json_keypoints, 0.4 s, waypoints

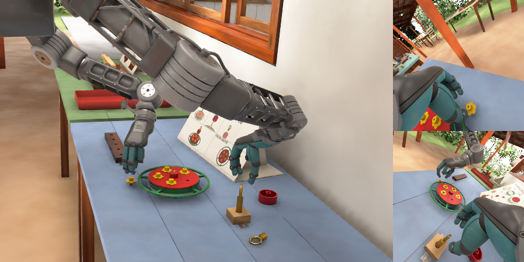R 493 -305 131, 1 4 -100, 0 100 4, 40, tips 15 19 125, 24 74 125, 7 74 125, -10 40 66. L 329 5 62, -3 -3 -100, 69 72 -4, 32, tips 15 -23 124, 24 -70 125, 6 -70 125, -10 -40 66. Base. Camera -281 -1199 640, 54 78 -32, 83 -55 6
{"right": {"points": [492.2, -310.2, 250.9, 493.4, -335.1, 129.7, 493.1, -275.3, 132.2], "thumb": [15.0, 19.5, 124.8], "index": [24.0, 74.3, 125.4], "middle": [6.5, 74.3, 125.5], "ring": [-9.8, 39.8, 66.0]}, "left": {"points": [332.3, 8.5, 181.4, 346.9, 23.3, 60.5, 311.0, -13.8, 62.6], "thumb": [15.3, -23.3, 124.5], "index": [24.1, -69.8, 125.2], "middle": [5.8, -70.2, 125.5], "ring": [-10.1, -40.3, 65.8]}, "base": [0.0, 0.0, 0.000]}

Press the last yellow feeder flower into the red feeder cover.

{"right": {"points": [492.2, -309.6, 250.7, 493.4, -334.5, 129.6, 493.1, -274.7, 132.0], "thumb": [14.9, 19.6, 124.8], "middle": [6.5, 75.2, 125.5], "ring": [-9.8, 40.1, 65.8]}, "left": {"points": [331.9, 9.4, 179.4, 346.8, 24.3, 58.4, 310.3, -13.0, 60.6], "thumb": [15.2, -23.5, 124.4], "index": [24.1, -70.4, 125.4], "middle": [5.8, -70.4, 125.5], "ring": [-10.1, -40.3, 65.9]}, "base": [0.0, 0.1, 0.000]}
